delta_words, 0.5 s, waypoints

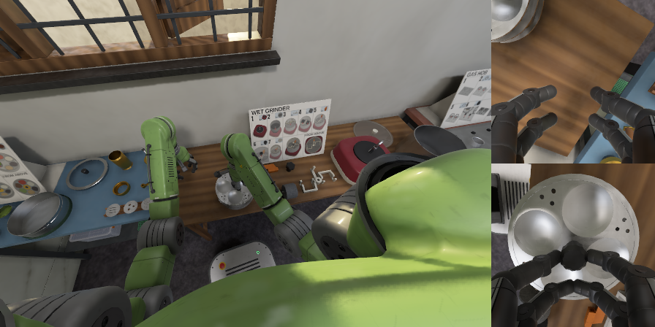R -30 656 315, 0 100 0, -41 0 91, 24, tips 19 -19 145, 18 21 146, -18 5 140, -18 -4 140. L -262 623 350, 1 100 0, -80 0 -60, 37, tips 18 26 146, 18 -27 147, -18 -27 147, -18 27 147. Base. Camera 784, 0 85 53, 100 0 0

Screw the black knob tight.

R right 3 down 3 near 12 cw 36 tipright 1 close 14t500529485i500456475m500476485r500524485 L right 0 tipaway 0 open 1t500500500i500500500m500500500r500499500
